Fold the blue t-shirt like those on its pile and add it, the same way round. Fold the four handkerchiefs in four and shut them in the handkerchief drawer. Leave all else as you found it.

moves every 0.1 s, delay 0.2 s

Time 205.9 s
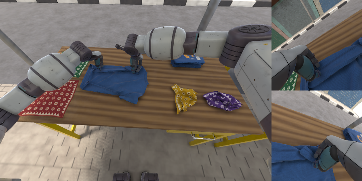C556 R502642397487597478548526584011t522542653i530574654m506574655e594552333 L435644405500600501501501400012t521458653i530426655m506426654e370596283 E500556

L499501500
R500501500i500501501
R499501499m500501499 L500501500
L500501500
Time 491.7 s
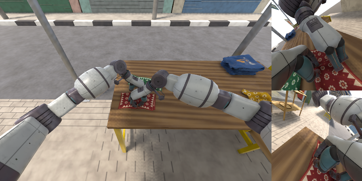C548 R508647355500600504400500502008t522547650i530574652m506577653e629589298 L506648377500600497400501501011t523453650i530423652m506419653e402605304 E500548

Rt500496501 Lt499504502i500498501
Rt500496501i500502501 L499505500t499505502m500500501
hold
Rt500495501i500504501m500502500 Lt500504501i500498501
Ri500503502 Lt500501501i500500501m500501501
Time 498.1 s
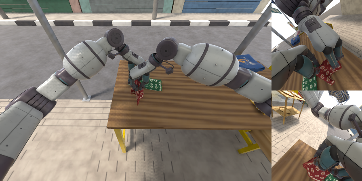C548 R508604355501600504400500502000t522551651i529571654m506569653e631572305 L506606376499600497400499502000t523446651i531429654m506434652e400588313 E500548

R500499500
hold
hold
hold
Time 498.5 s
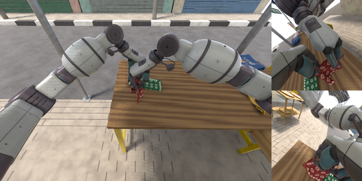C548 R508602355501600504400501502000t522551651i529571654m506569653e631570306 L506603376499600496400499502000t523446651i531429654m506434652e400587314 E500548

hold
hold
L500500500
hold
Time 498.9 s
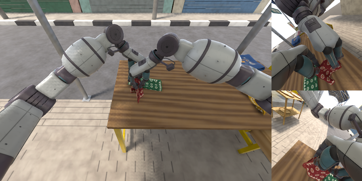C548 R508602355501600504400501502000t522551651i529571654m506569653e631570306 L506603376499600496400499502000t523446651i531429654m506434652e400587314 E500548

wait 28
B500498500
B499496500
B499494500
B498493500
B498492500
B498490500
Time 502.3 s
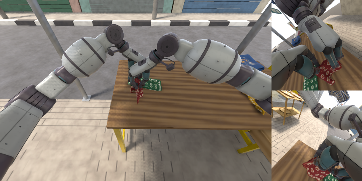C548 R508602355501600503400501502000t522551651i529571654m506569653e631570306 L506603376499600496400499502000t523446651i531429654m506434652e401587314 E500548

B498488500
B497487500
B497486499
B497484499
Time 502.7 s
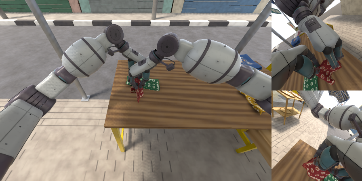C548 R508602355501600504400501502000t522551651i529571654m506569653e632570306 L506603376499600496400500502000t523446651i531429654m506434652e401587314 E500548

B496482500
B496481500
B496480500
B496478500
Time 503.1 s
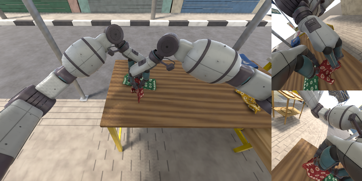C548 R508602355501600504400501502000t522551651i529571654m506569653e632570306 L506603376499600496400499502000t523446651i531429654m506434652e401587314 E500548

B495477500
B494475499
B494474499
B494473500
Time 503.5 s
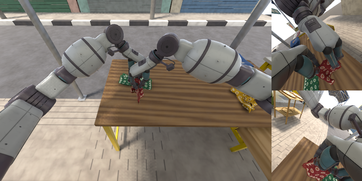C548 R508602355501600503400501502000t522551651i529571654m506569653e631570306 L506603376499600496400499502000t523446651i531429654m506434652e401587314 E500548

B494472500
B494471499
B494469499
B494468500
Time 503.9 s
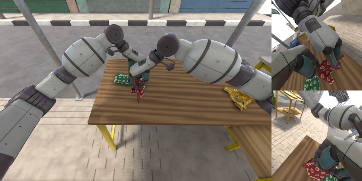C548 R508602355501600504400501502000t522551651i529571654m506569653e631570306 L506603376499600496400499502000t523446651i531429654m506434652e400587314 E500548

B493467500
B493466499
B492465499
B492464500
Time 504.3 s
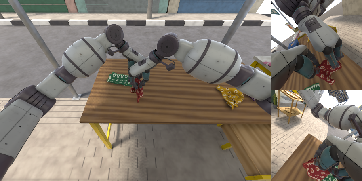C548 R508602355501600503400501502000t522551651i529571654m506569653e631570306 L506603376499600496400499502000t523446651i531429654m506434652e400587314 E500548

B492464500
B493463499
B492462499
B492461500
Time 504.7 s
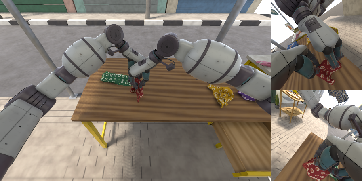C548 R508602355501600504400501502000t522551651i529571654m506569653e631570306 L506603376499600496400499502000t523446651i531429654m506434652e400587314 E500548

B492460500
B492460499
B491459499
B491459499
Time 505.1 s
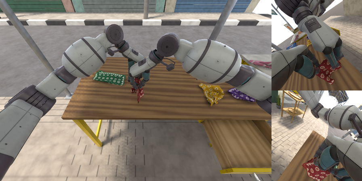C548 R508602355501600504400501502000t522551651i529571654m506569653e631570306 L506603376499600496400499502000t523446651i531429654m506434652e400587314 E500548

B491458500
B491458499
B491458499
B491457499
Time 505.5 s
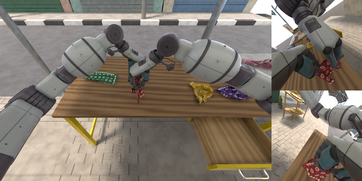C548 R508602355501600504400501502000t522551651i529571654m506569653e631570306 L506603376499600496400499502000t523446651i531429654m506434652e400587314 E500548

B491457500
B491457500
B491457499
B491457499
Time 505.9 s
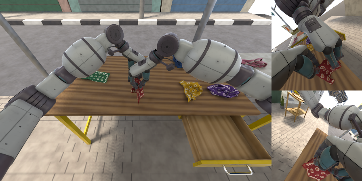C548 R508602355501600504400501502000t522551651i529571654m506569653e631570306 L506603376499600496400499502000t523446651i531429654m506434652e400587314 E500548

B491457499
B491457500
B491457500
B491457499
